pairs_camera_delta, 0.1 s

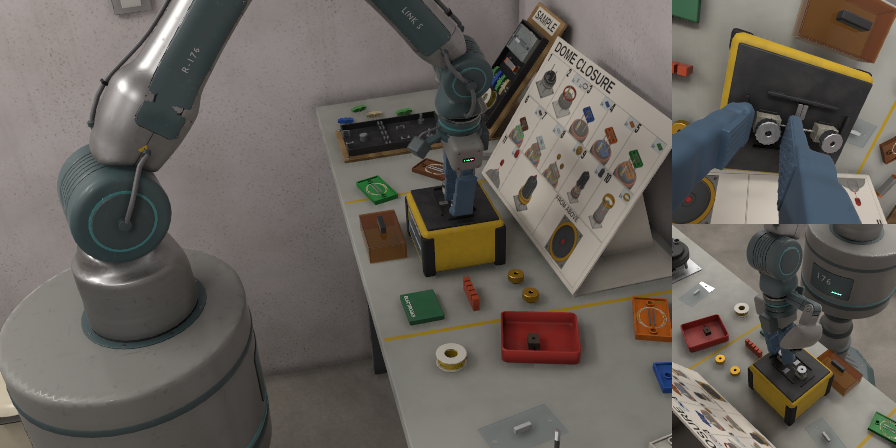R 199 -48 1330, 7 71 70, -15 -68 72, 27. Camera 806, -10 -84 -53

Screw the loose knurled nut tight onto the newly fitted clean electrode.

position x=-6 y=+2 z=-2 rotation rx=-2.8 ry=-26.6 rz=-16.7
